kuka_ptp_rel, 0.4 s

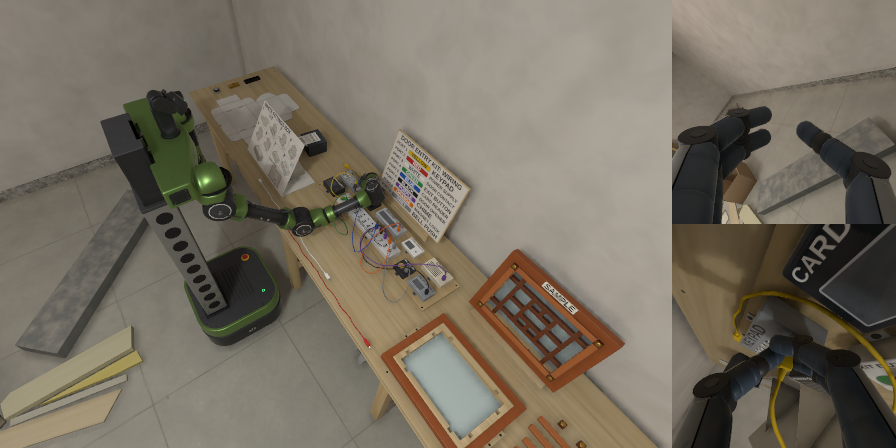R joints 15 46 64 69 -82 148, 741 -198 57, -3 69 -72, -78 -46 -42, 0, tips 0 -8 144, 12 -4 142, -12 13 146. L joints 81 23 126 -21 -103 73, 15 766 183, -77 59 -24, 55 42 -72, 22, tips 0 20 145, 12 -20 147, -12 -19 147. Torso joints 423. Base. Camera -28 -1220 1360, 33 52 -79, 85 -53 0

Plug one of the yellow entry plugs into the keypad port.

R: PTP_REL {A1 -0.03, A2 -0.02, A3 -0.21, A4 0.02, A5 0.11, A6 -0.20}
R: SET_thumb({thumb_x 0.0, thumb_y -23.6, thumb_z 12.6})
R: SET_index({index_x 0.0, index_y 10.4, index_z 5.4})
R: SET_middle({middle_x 0.0, middle_y 25.6, middle_z 11.6})
L: PTP_REL {A1 1.10, A2 1.15, A3 -0.42, A4 3.83, A5 -1.28, A6 6.52}
L: GRIP(22.1)
